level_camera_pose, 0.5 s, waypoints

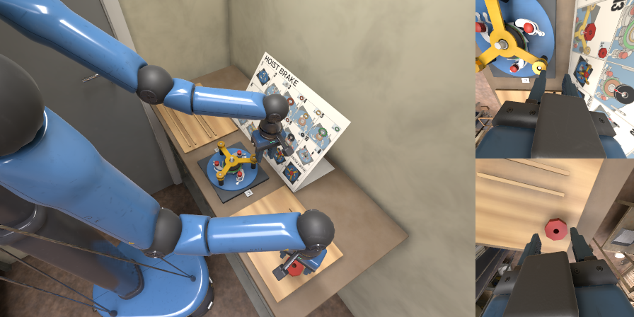R 147 725 194, 0 100 0, 80 0 -59, 60. L 81 698 528, -5 100 4, 93 3 36, 34. Base. Camera 790, -1 80 60, 100 1 0
R537681298500600500580500441060 L520674382495600504593503536034 B500500500

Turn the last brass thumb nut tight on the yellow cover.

L513676389505600496593497536034 B499499498
